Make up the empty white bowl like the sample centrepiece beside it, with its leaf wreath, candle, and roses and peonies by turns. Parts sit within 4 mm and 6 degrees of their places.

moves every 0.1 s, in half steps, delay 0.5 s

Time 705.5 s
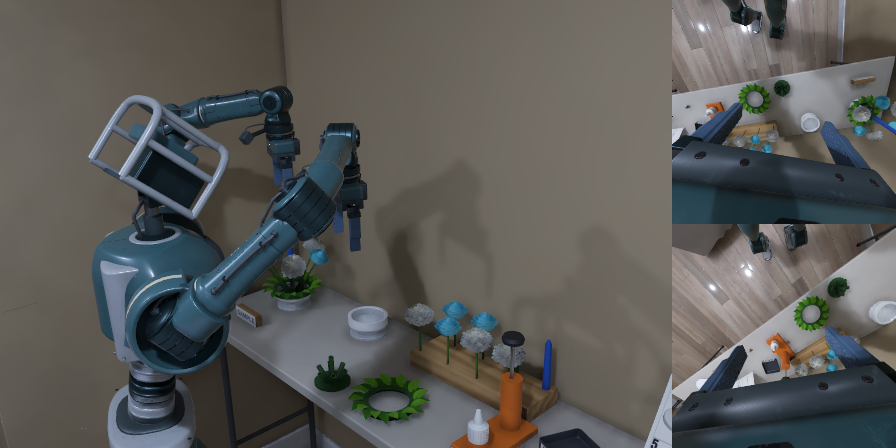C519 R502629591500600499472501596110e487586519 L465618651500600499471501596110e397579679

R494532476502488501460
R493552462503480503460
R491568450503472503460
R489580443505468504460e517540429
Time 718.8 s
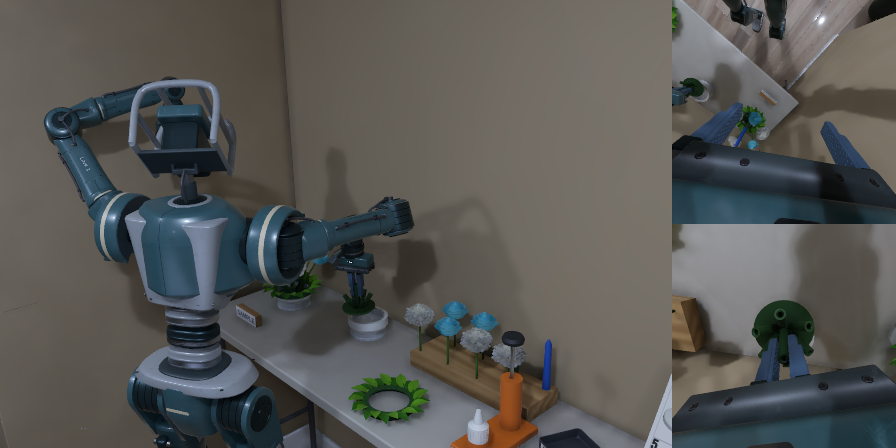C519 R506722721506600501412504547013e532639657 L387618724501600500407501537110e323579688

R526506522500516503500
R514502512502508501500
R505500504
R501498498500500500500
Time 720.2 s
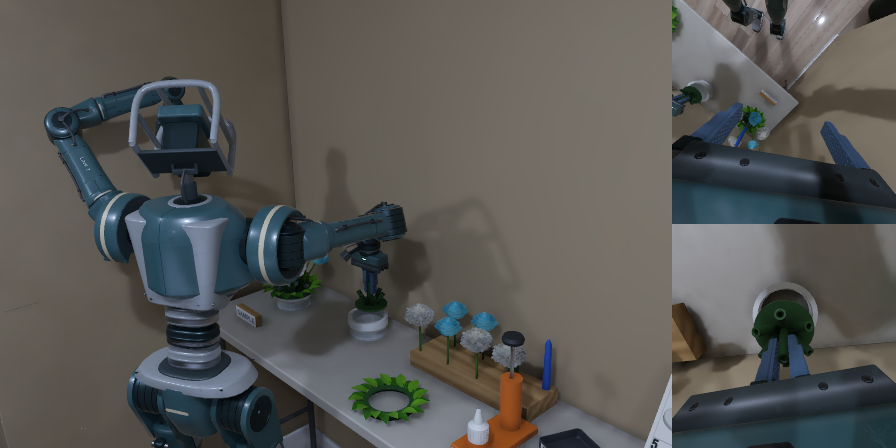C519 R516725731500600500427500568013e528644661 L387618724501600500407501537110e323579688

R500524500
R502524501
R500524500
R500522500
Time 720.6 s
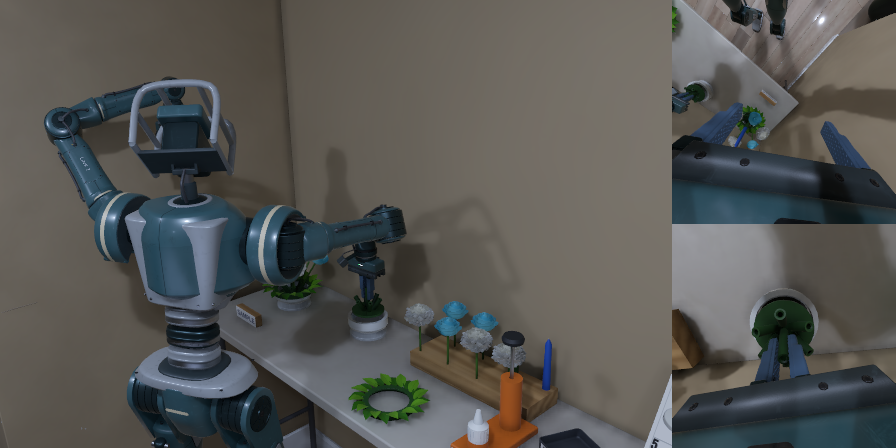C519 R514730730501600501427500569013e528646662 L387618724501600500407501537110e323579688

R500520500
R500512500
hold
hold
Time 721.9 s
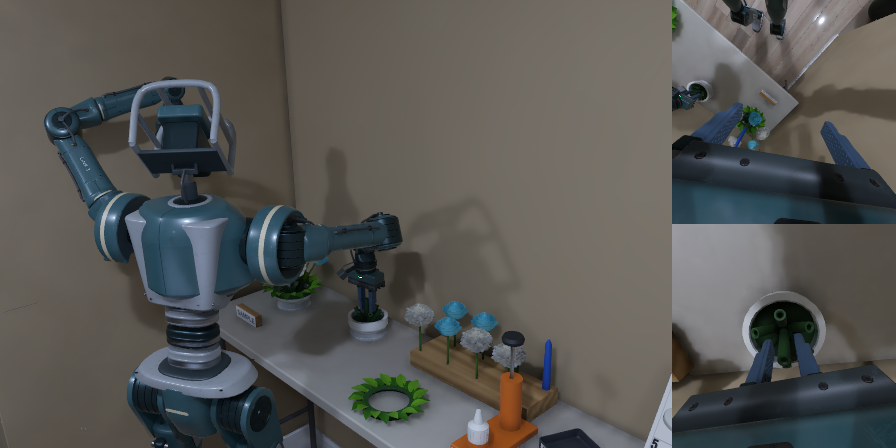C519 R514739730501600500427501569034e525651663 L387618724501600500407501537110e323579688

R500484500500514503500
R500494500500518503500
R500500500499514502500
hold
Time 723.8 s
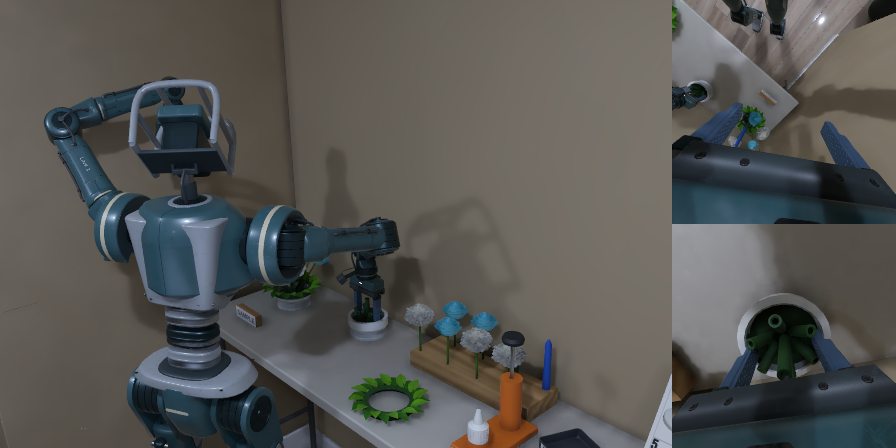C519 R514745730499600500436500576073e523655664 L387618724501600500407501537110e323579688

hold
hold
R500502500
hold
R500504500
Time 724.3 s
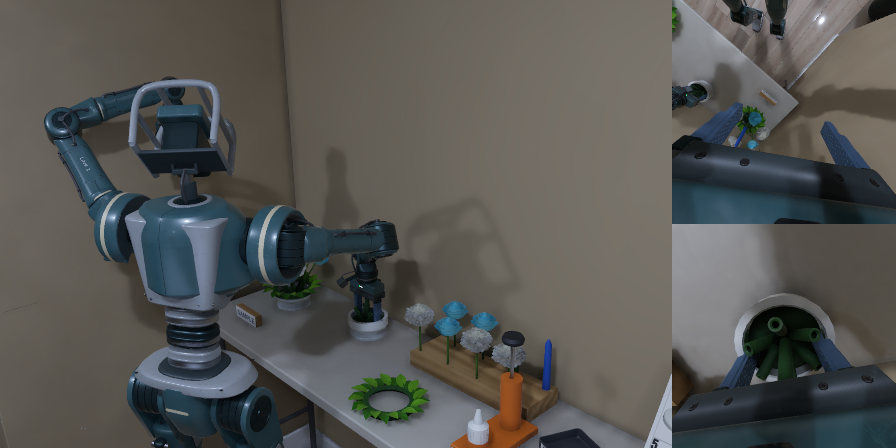C519 R514747730500600500436500577073e523656664 L387618724501600500407501537110e323579688

R500502500500498500500
hold
R497498497
R491494492
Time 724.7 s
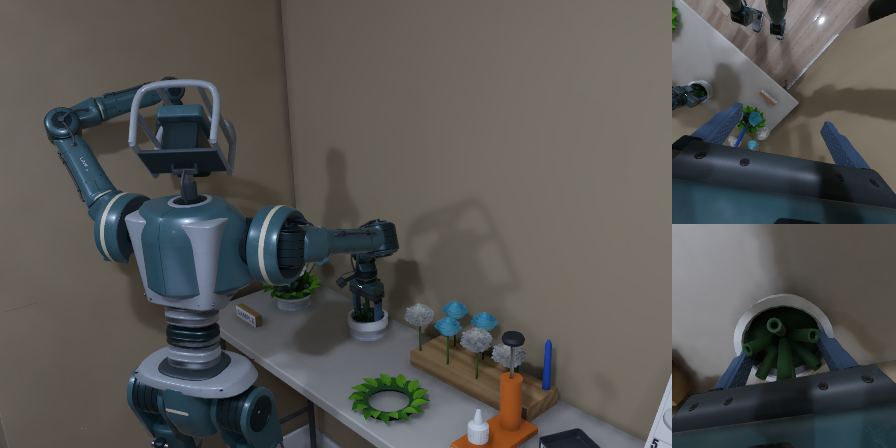C519 R513747730500600500436500577083e523656664 L387618724501600500407501537110e323579688

R476492479
R463492470e515482489
R457492467e512480492
R457492467
R455492466
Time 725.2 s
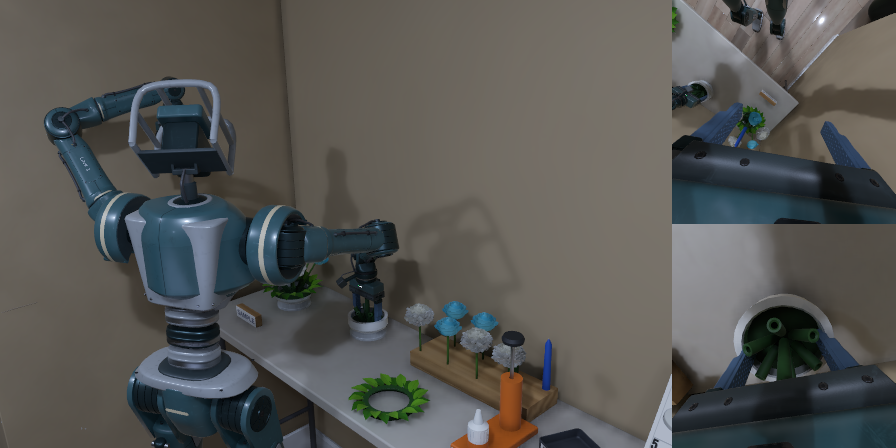C519 R513747730500600500435500576083e524656664 L387618724501600500407501537110e323579688

R457492465
R457492465
R455492466
R455494466
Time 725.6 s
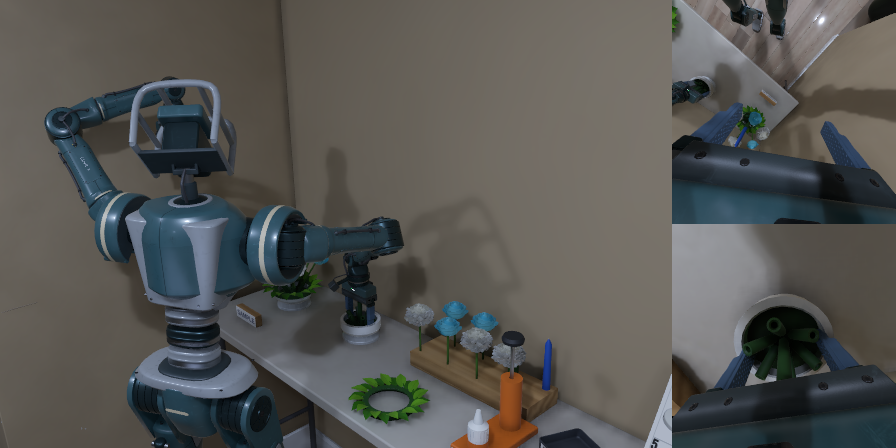C519 R506747724500600501435500576083e526653662 L387618724501600500407501537110e323579688

R461494469
R474496478
R486500488
hold
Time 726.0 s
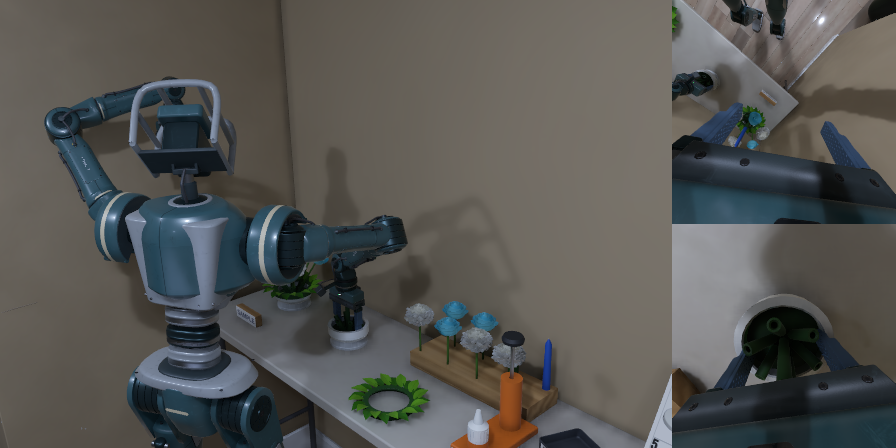C519 R497747716500600500435500576083e528652660 L387618724501600500407501537110e323579688

hold
hold
R498500499500500500490
hold
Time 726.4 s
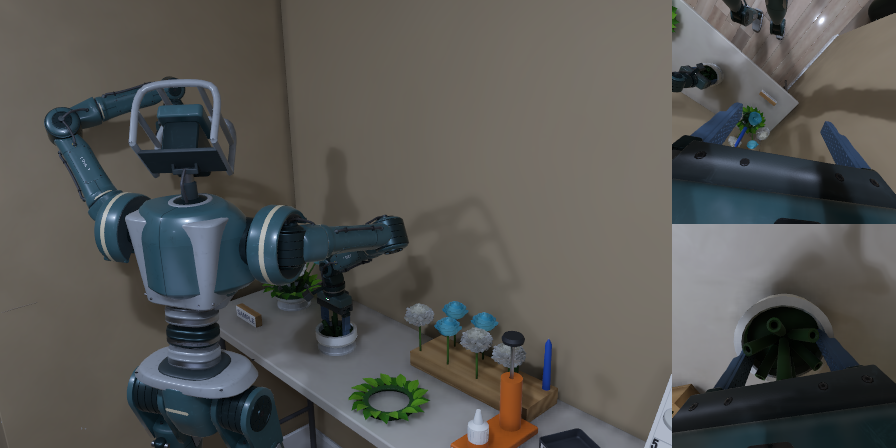C519 R489747710500600501435500576083e528652659 L387618724501600500407501537110e323579688

hold
hold
hold
hold
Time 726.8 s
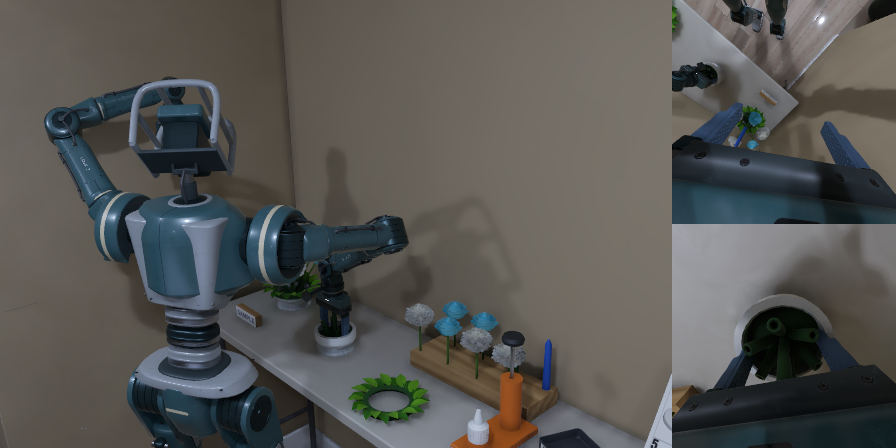C519 R489747709500600501435500576082e528652659 L387618724501600500407501537110e323579688

R500480500
R500456500
R500436500
R501424498
R507420492499500502500
R513428482499500504500
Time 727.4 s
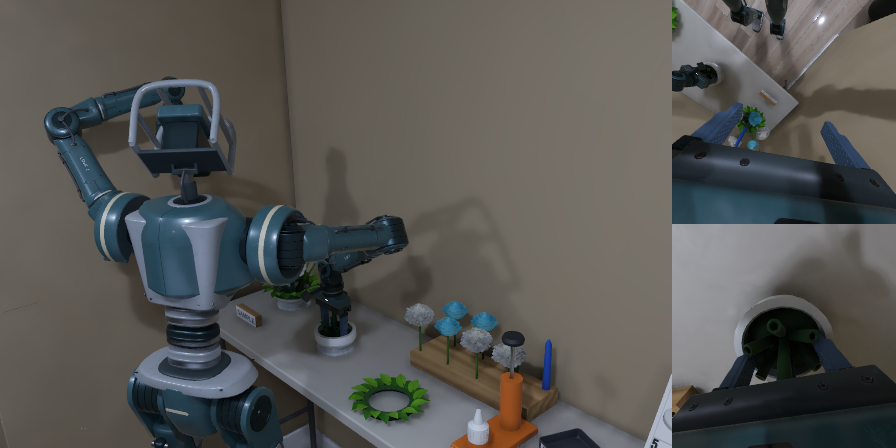C519 R488746709500600500435500576073e528652659 L387618724501600500407501537110e323579688

R532460454499502507500e537470439
R552492426501504511497
R558514413501504511500
R557528411501502508500
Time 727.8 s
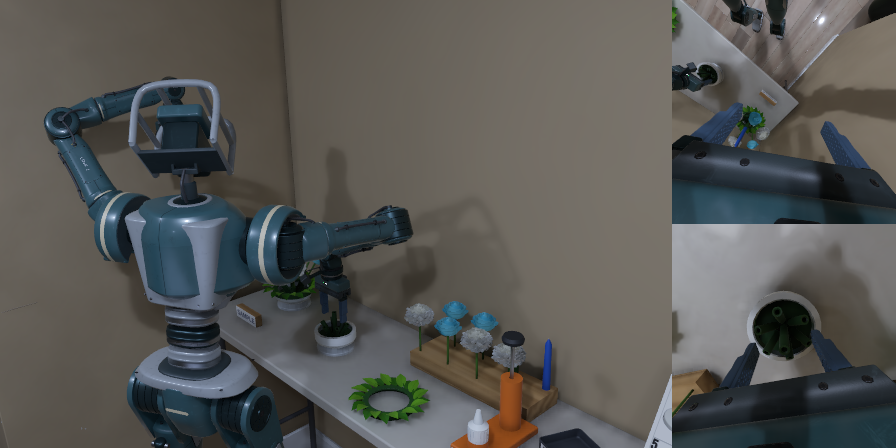C519 R489729709500600501435499576073e532643656 L387618724501600500407501537110e323579688

R551536412500502506500
R548538409499502504500
R546538408499502502500
R544538408
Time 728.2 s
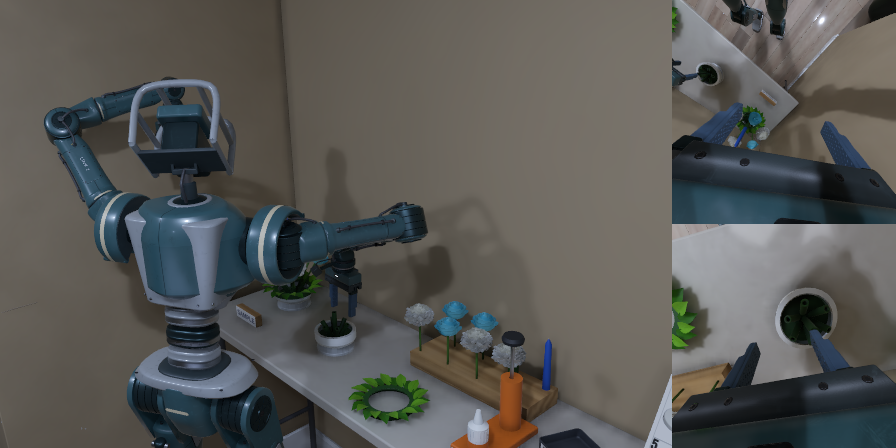C519 R497724697494600501437495577070e539639643 L387618724501600500407501537110e323579688

R542536404500502497500
R540534402498502496500
R537530400498502493500
R536524401498502490500
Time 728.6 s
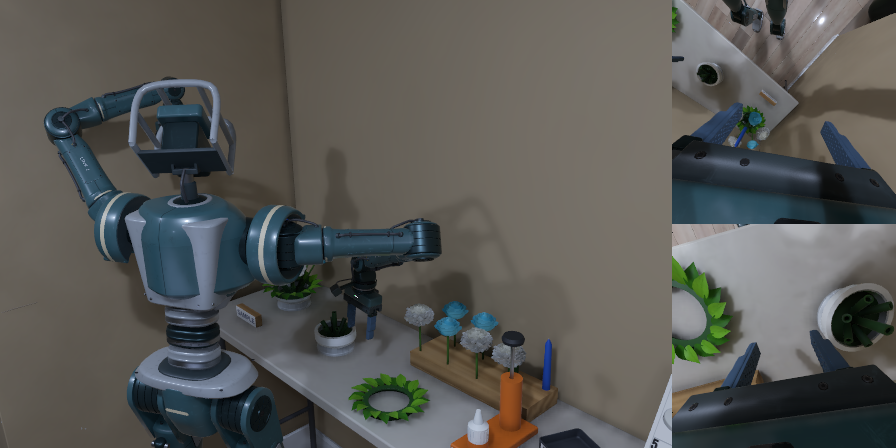C519 R508732677489599502438492578070e545642620 L387618724501600500407501537110e323579688

R535516406498502490500
R530510417497502492500
R522504439498502493500
R515502462498500496500
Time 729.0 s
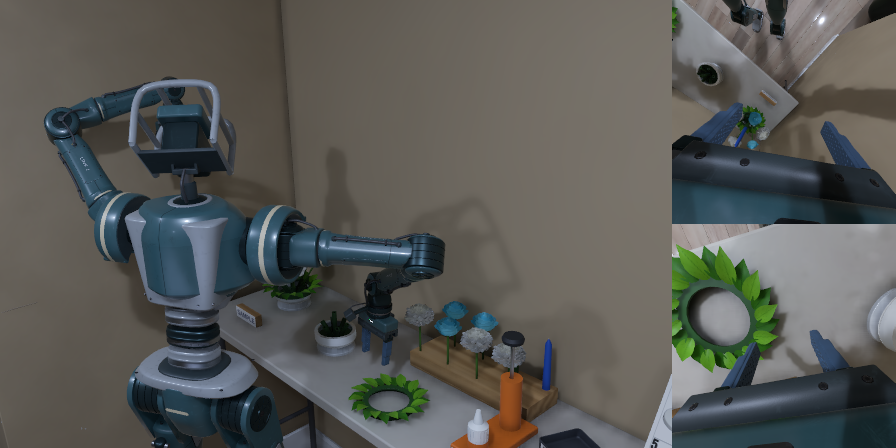C519 R517740656491600501439493579070e544643599 L387618724501600500407501537110e323579688

R510500480
R506500490498500499500
R501500496
hold
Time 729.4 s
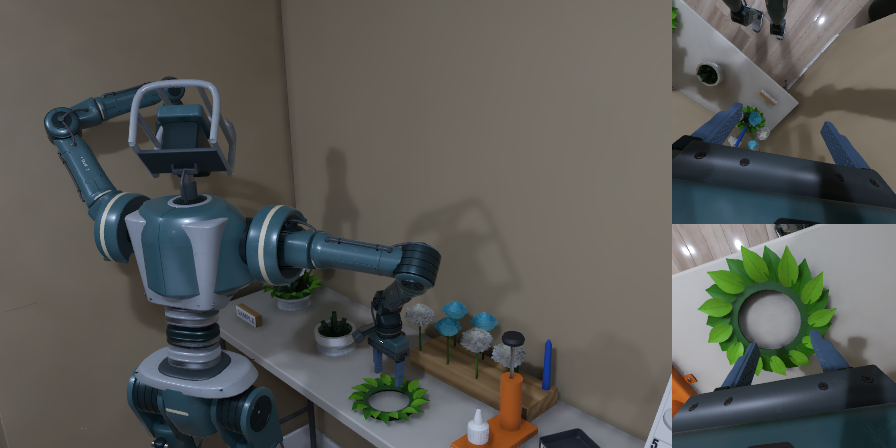C519 R524743636498600500440499580070e538640581 L387618724501600500407501537110e323579688

hold
hold
R490516496501500498500
R481534494
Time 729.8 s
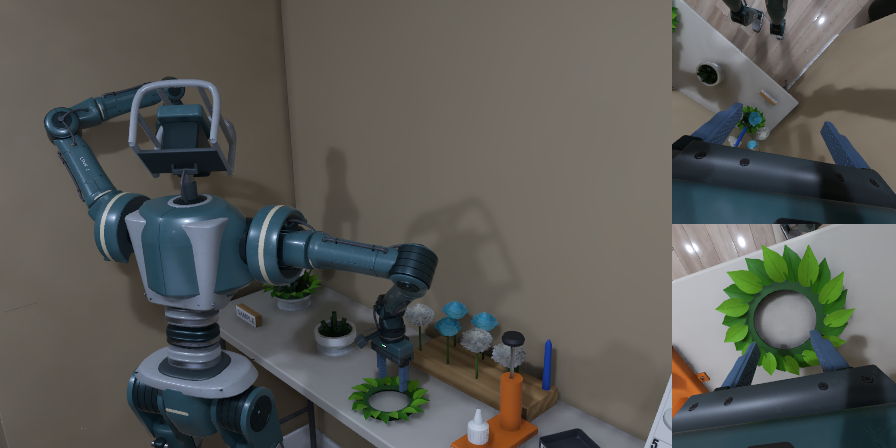C519 R526743632499600500440500580070e536639576 L387618724501600500407501537110e323579688

R486544495
R491546498
R497544500
R500536500500500500526
R500522500
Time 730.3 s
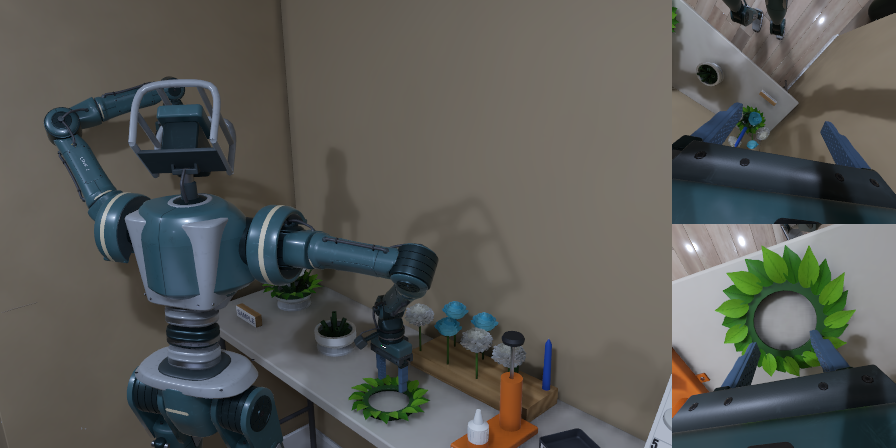C519 R525744632500600500440500580070e536639577 L387618724501600500407501537110e323579688

R500508500
R500502500
R500504500
hold
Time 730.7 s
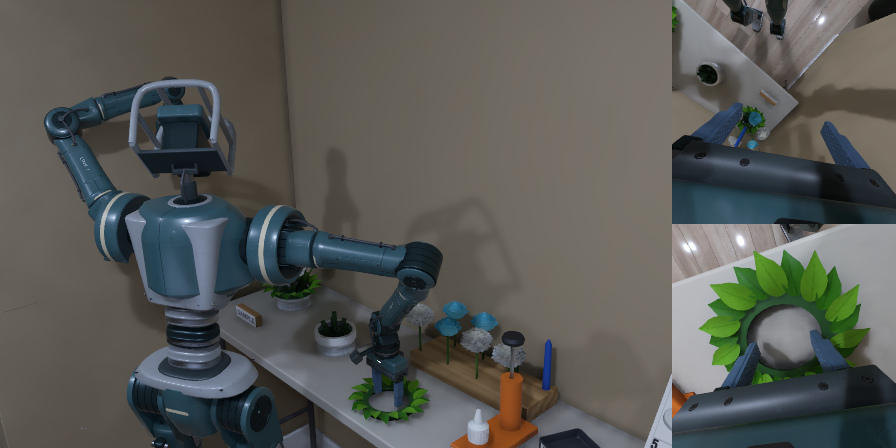C519 R523754631500600500440500580070e540642586 L387618724501600500407501537110e323579688

R500506500
hold
R500504500
R500498500
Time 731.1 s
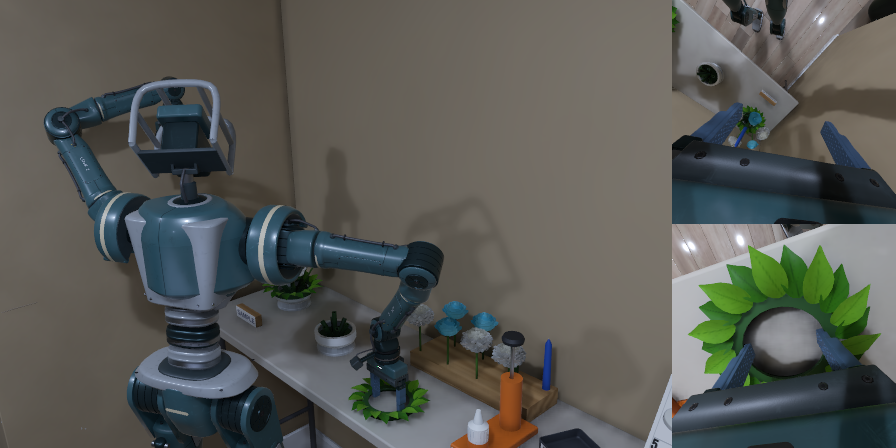C519 R523757631500600500440500580087e541643588 L387618724501600500407501537110e323579688

R500494500
R502486501
R500482500
hold
R500498500
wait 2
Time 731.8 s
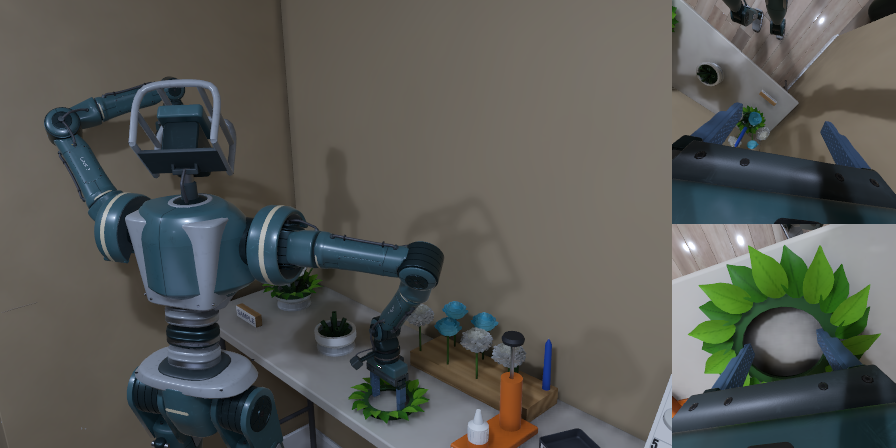C519 R523756631500600500440500580087e541643588 L387618724501600500407501537110e323579688

hold
hold
R500480500
R498462506
R486450528
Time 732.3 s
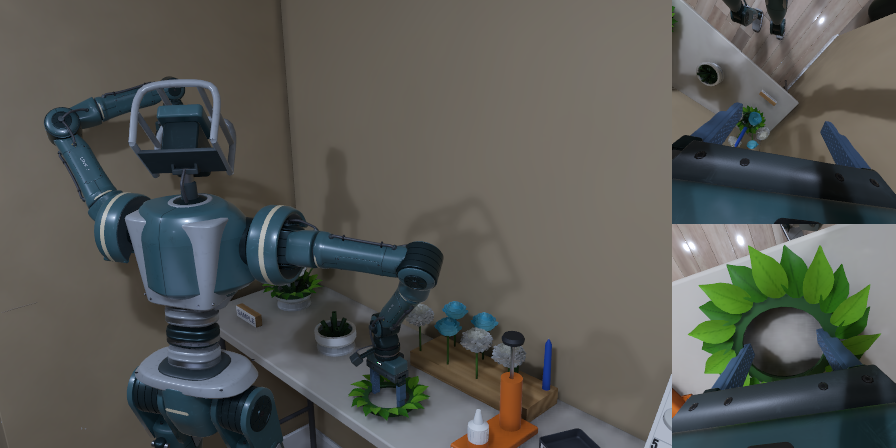C519 R523754631500600500440500580087e540642586 L387618724501600500407501537110e323579688

R474446551500498500500
R466448572
R460454582500498500500
R459458583502498501500
R460460585
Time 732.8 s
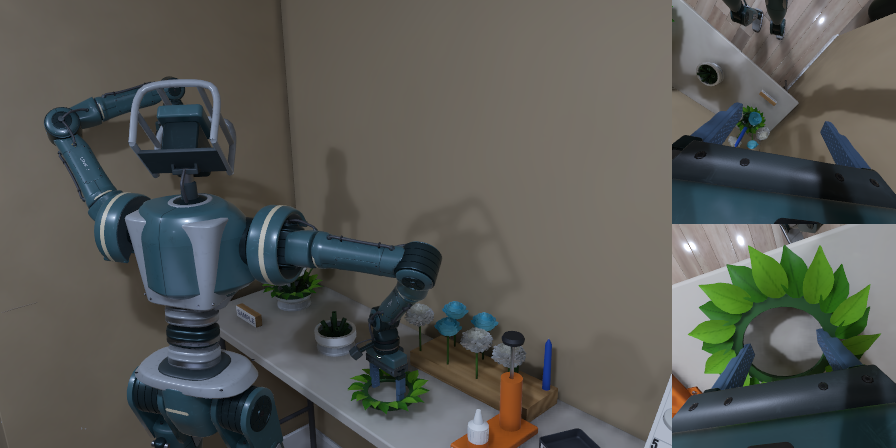C519 R522749632500600500440500580088e539641582 L387618724501600500407501537110e323579688

R459462586500498500500e515516583
R457462588500498500500e510514591
R459466586502498501500
R462466589502498501500
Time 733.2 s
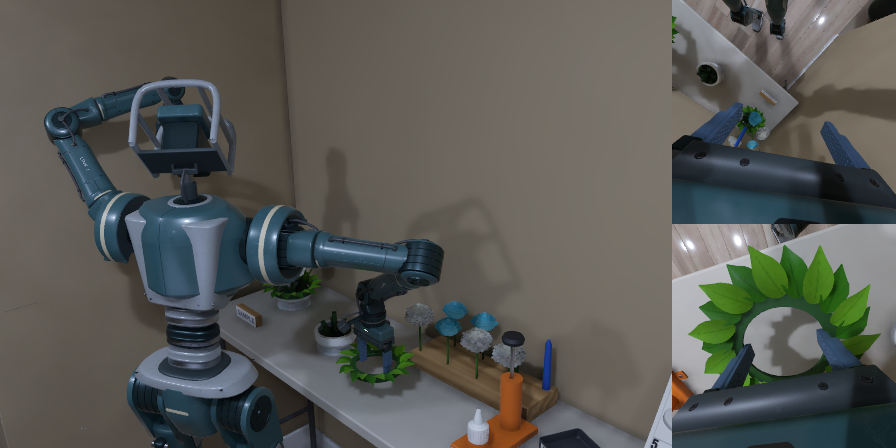C519 R514738648500600500439500579088e541642589 L387618724501600500407501537110e323579688

R460468588
R460470590500498500500
R460474590
R462478592500498500500
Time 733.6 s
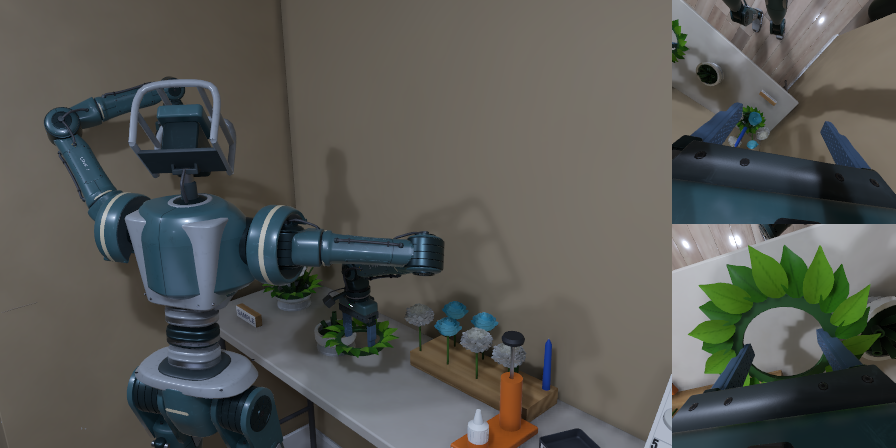C519 R505729667500600501438500578088e545645608 L387618724501600500407501537110e323579688

R465488589
R470498580500498500500
R478504561
R487506539
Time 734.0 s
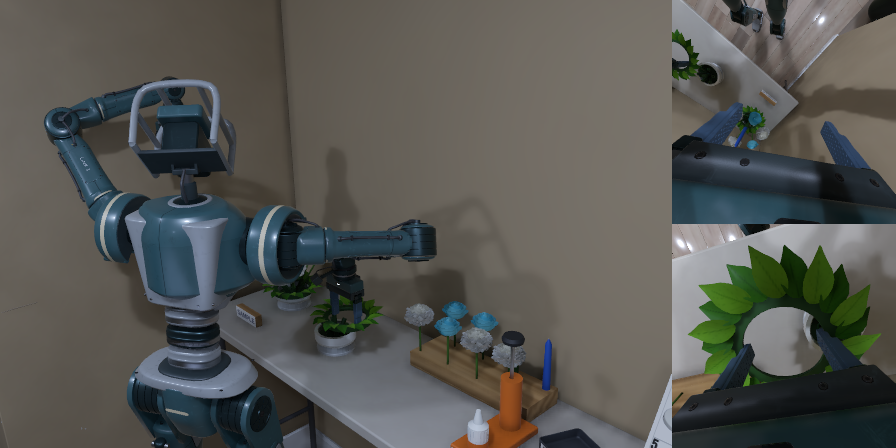C519 R497723687500600500437500577088e543646629 L387618724501600500407501537110e323579688

R494504519
hold
hold
hold
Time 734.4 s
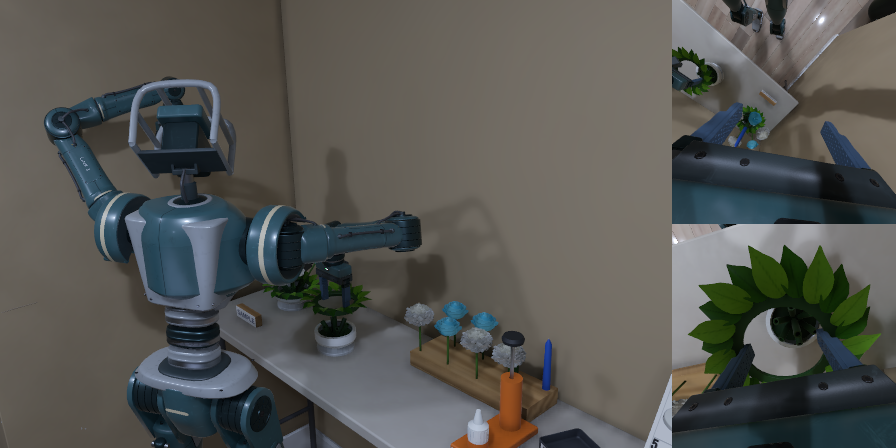C519 R490720706500600500436500577088e536646648 L387618724501600500407501537110e323579688

hold
hold
hold
hold
hold
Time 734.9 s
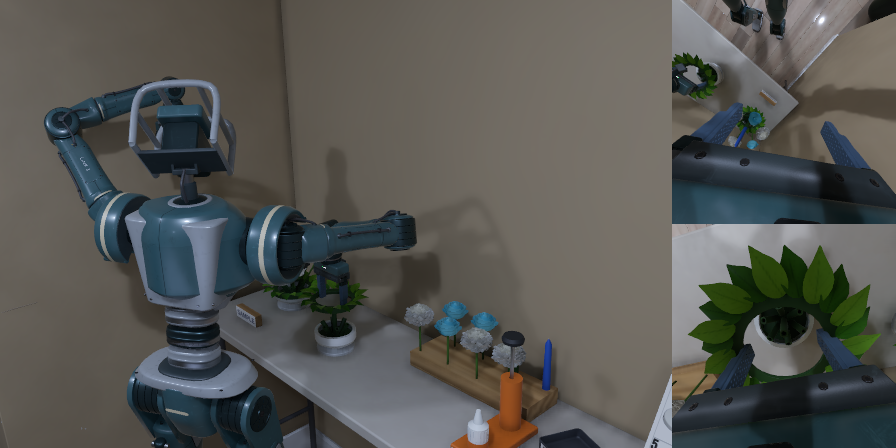C519 R488721709500600500436500576088e534647652 L387618724501600500407501537110e323579688

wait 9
R500516500501498498500
R501534498501496498500
R500544497
R500546500500498500500
R500546500
R500548500e492518506
R500546500e491518508
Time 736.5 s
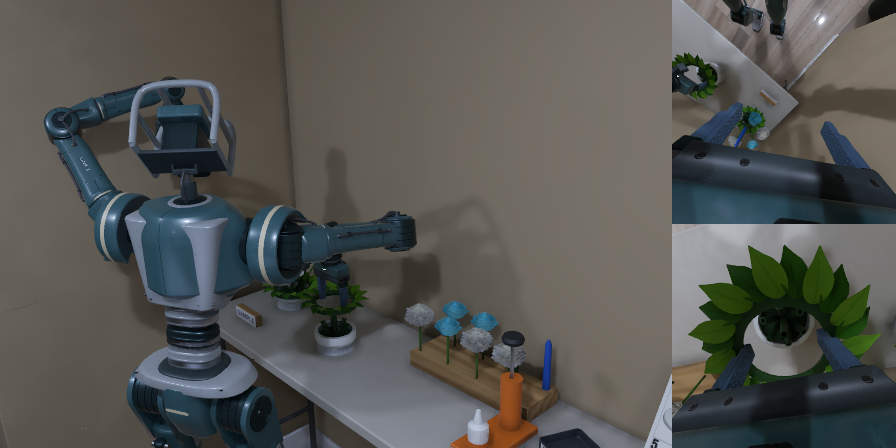C519 R489725709501600501435500576088e534649653 L387618724501600500407501537110e323579688

R500542500e492518506
R500534500
R501526498
R500512500
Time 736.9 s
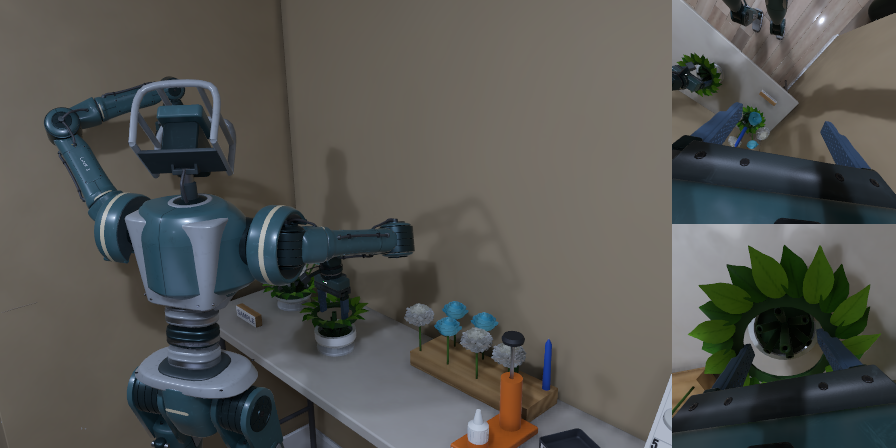C519 R488734709501600501434500575088e532653653 L387618724501600500407501537110e323579688

hold
hold
R500502500
R500502500500500500492
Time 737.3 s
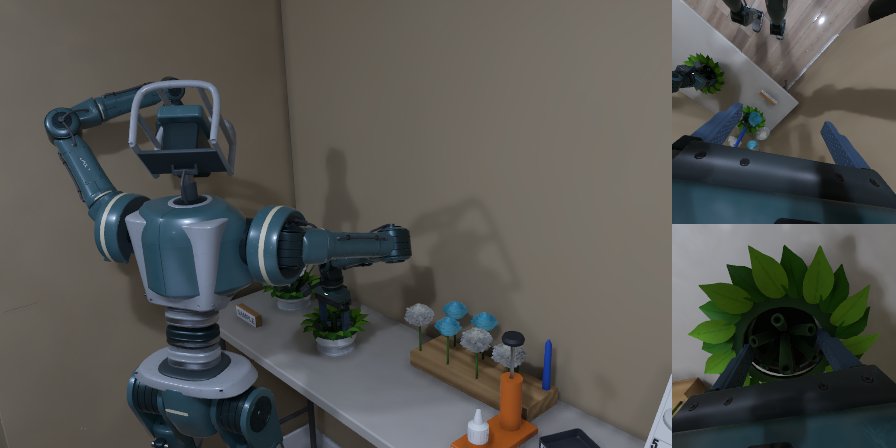C519 R488743709501600500434500575088e531656655 L387618724501600500407501537110e323579688

hold
hold
hold
hold
hold
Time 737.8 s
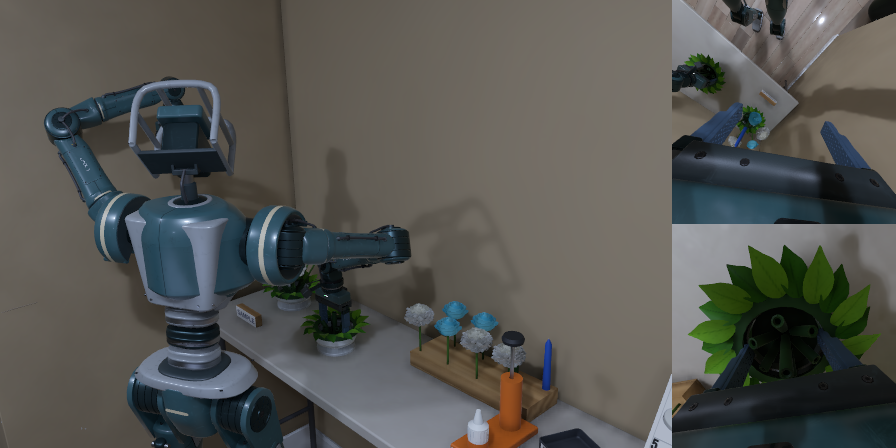C519 R489743709501600500434500575088e530657655 L387618724501600500407501537110e323579688

R499480502
R499458502502500501503
R499438502
R501428498
R514426491501502498500
R528432477501506498500
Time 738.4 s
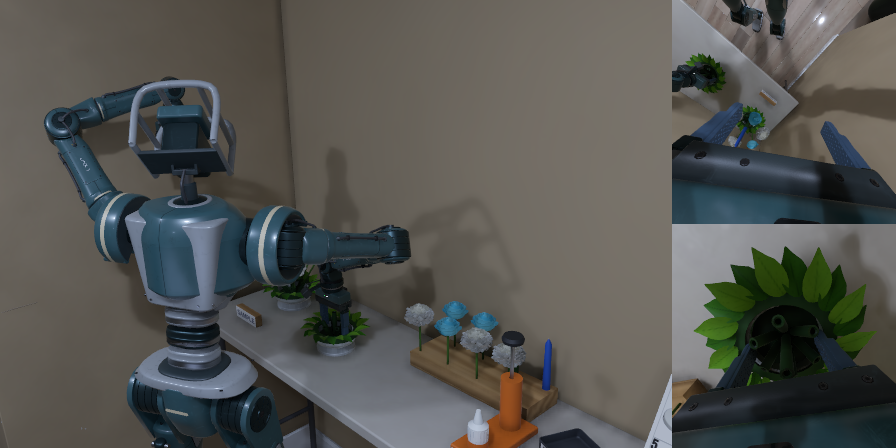C519 R489743709501600500434501575080e530657655 L387618724501600500407501537110e323579688

R550444459501510498500
R567456445503512497500
R578466435503514497500
R579472434503516497511
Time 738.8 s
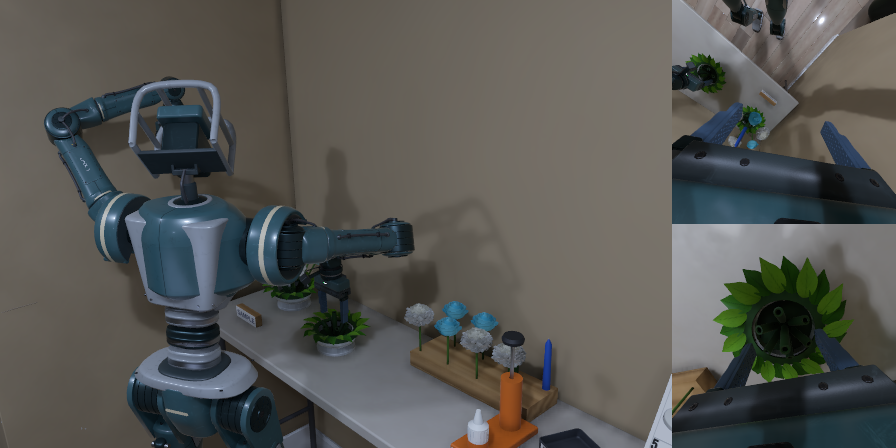C519 R489729709501600501434500575083e534649652 L387618724501600500407501537110e323579688

R579476434501516496500e521478404
R579476434501514496500
R582476434501516496500
R582478434502516494500
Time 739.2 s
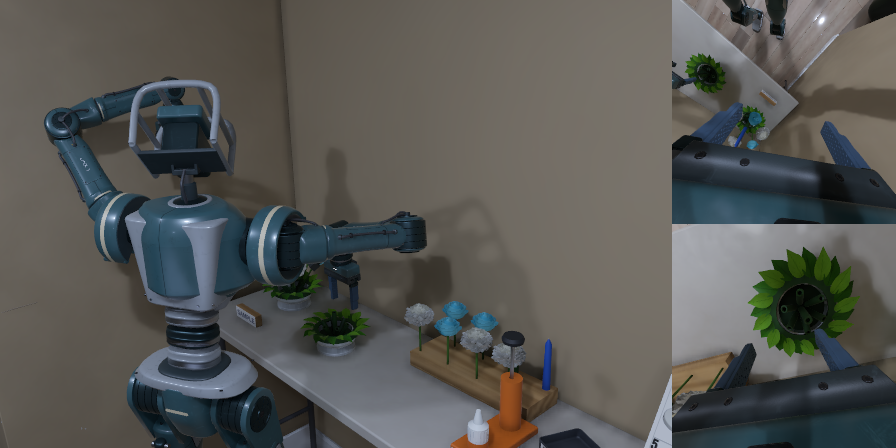C519 R499718700503600503439500579083e540645640 L387618724501600500407501537110e323579688

R582480434502516494500
R582482434501516496500
R582484434501516496500
R584486435502516494500
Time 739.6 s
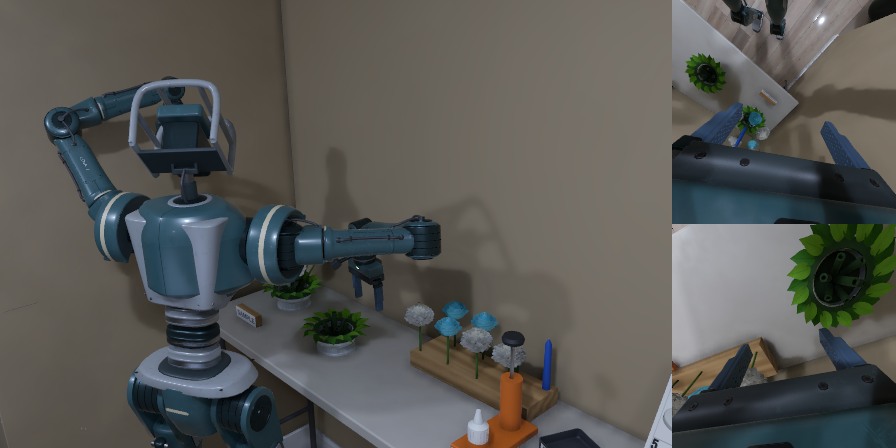C519 R516712686506600504449499586094e545640618 L387618724501600500407501537110e323579688

R585488436501518493500
R585490436500518494500
R586494435500518494500e474504448
R584498435501518493500e474506456
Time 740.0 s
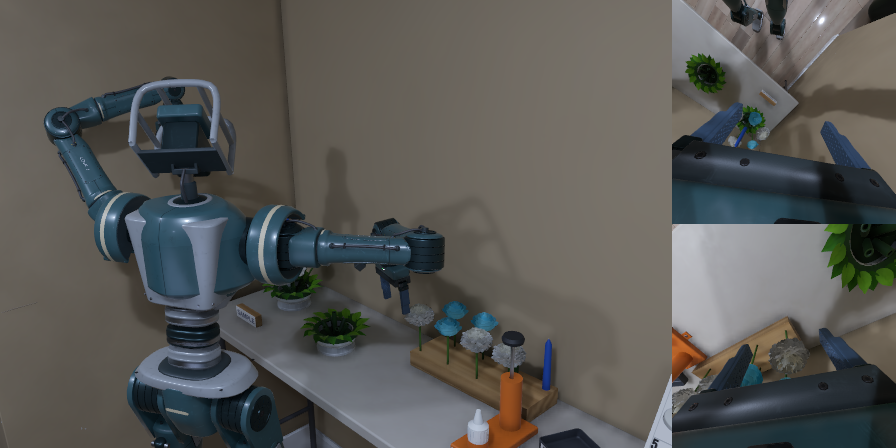C519 R535708671510599505460499592094e543639596 L387618724501600500407501537110e323579688

R574506443501518493500e479502466
R562512451502516494500e484500478
R544512465501512496500e491502486
R525510477500506497500
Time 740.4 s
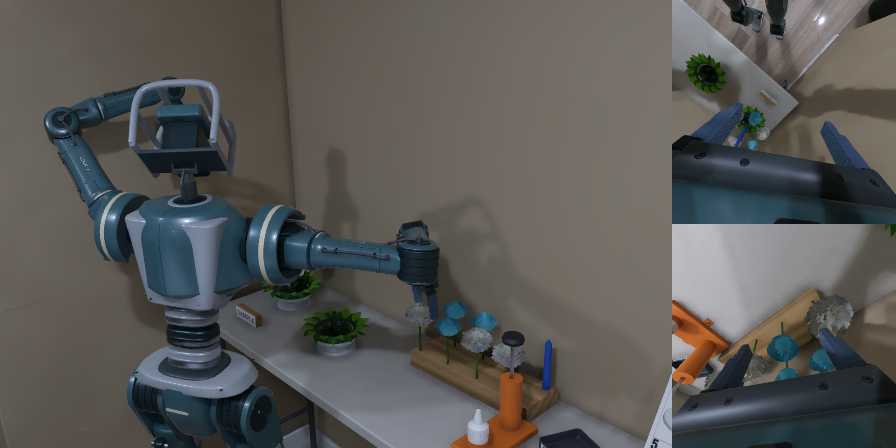C519 R556705655515599505474500596094e537639578 L387618724501600500407501537110e323579688

R513508488500504497500
R507504495
hold
R500500500
